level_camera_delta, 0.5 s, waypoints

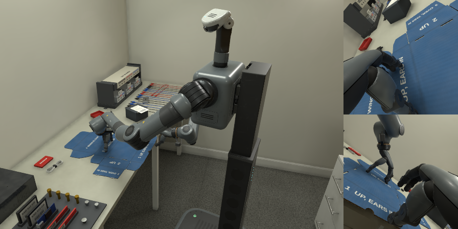R -95 801 1282, -61 76 20, -73 -65 24, 62, tips 17 7 124, 27 86 125, 6 86 125, -16 87 121. L -357 849 1297, -1 100 2, 1 2 -100, 96, tips 17 10 122, 29 -103 125, 6 -105 124, -18 -103 121. Base. Camera 865, 1 45 90, 100 -2 0

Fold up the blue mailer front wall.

R495541504503499509500t501500500i500500500m500500500r500500500 L507516496498500499486t502495501i500500500m500507501r500500500 B500500500
